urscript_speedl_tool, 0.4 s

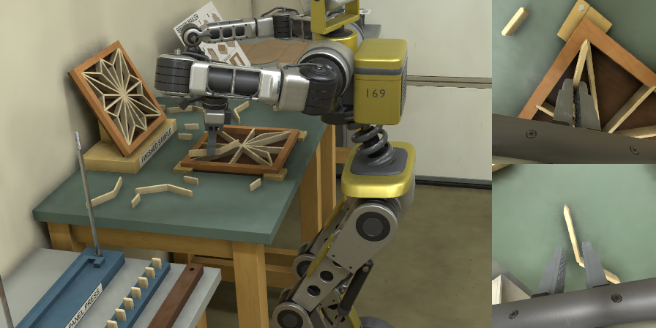R -199 773 2094, 0 100 0, -63 0 -78, 22. L -140 766 1695, -14 99 -3, -10 2 99, 5. Base. Camera 815, -3 43 90, 100 6 0

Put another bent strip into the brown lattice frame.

speedl(in_tool([-0.011, 0.003, 0.039, 0.00, 0.00, 0.00]), a=5) # right
rq_move(205) # right
speedl(in_tool([-0.002, -0.003, 0.017, 0.00, 0.00, 0.00]), a=5) # left
rq_move(255) # left
set_base([0.000, 0.000, 0.000])
